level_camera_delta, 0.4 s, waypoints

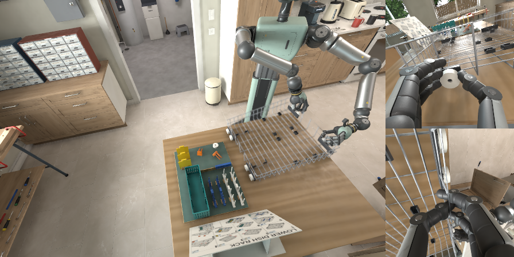R 642 848 853, 43 90 -11, 89 -40 21, 0, tips 0 1 140, 23 -12 139, 0 10 147, -23 -3 143. L 726 903 645, -94 18 -28, -21 34 92, 25, tips 0 23 145, 23 -15 145, 0 -20 146, -23 -21 147. Base. Camera 1014, -7 75 66, 100 10 0

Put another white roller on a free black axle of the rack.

R500497500500500500500t500525479i500500500m500475488r500490494 L499499500500500500502t500501500i500500500m500499500r500499500 B500500500
